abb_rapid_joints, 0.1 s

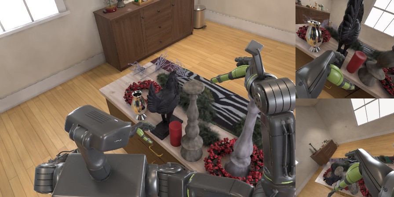R joints 50 122 24 88 124 -91 79, 203 -398 714, 64 61 -48, 71 -70 5, 96, tips 15 -12 123, 21 106 124, 4 106 125, -13 107 122, -28 104 102. L joints 40 22 -59 113 -153 51 -90, 443 -109 148, -5 -82 -57, -100 6 0, 90, tips 15 6 124, 21 -99 125, 4 -99 125, -12 -100 122, -28 -99 104. Torso joints 424. Camera -369 -259 1110, 75 13 -65, 9 -99 -10
T_ROB_R: MoveAbsJ [49.6,122.4,24.1,87.6,123.6,-91.4,78.8], vmax, fine, tool0;
T_ROB_R: g_MoveTo 96.0;
T_ROB_R: Set_thumb [14.9,-12.0,123.1];
T_ROB_R: Set_index [21.1,105.6,124.2];
T_ROB_R: Set_middle [3.9,106.3,125.3];
T_ROB_R: Set_ring [-12.6,106.7,121.6];
T_ROB_R: Set_little [-28.1,104.3,102.2];
T_ROB_L: MoveAbsJ [39.7,22.4,-59.2,113.2,-153.3,51.0,-89.7], vmax, fine, tool0;
T_ROB_L: g_MoveTo 89.8;
T_ROB_L: Set_thumb [15.1,5.8,124.4];
T_ROB_L: Set_index [21.1,-98.8,125.5];
T_ROB_L: Set_middle [4.1,-99.1,125.3];
T_ROB_L: Set_ring [-12.5,-99.9,121.6];
T_ROB_L: Set_little [-28.2,-99.3,104.5];
Set_torso [423.8];

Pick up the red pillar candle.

T_ROB_R: MoveAbsJ [49.6,122.4,24.1,87.6,123.7,-91.4,78.9], vmax, fine, tool0;
T_ROB_L: MoveAbsJ [40.3,18.7,-60.2,107.6,-154.7,48.9,-90.4], vmax, fine, tool0;
T_ROB_L: g_MoveTo 89.9;
T_ROB_L: Set_thumb [14.3,5.8,124.4];
T_ROB_L: Set_middle [4.0,-98.9,125.3];
T_ROB_L: Set_ring [-12.5,-100.2,121.6];
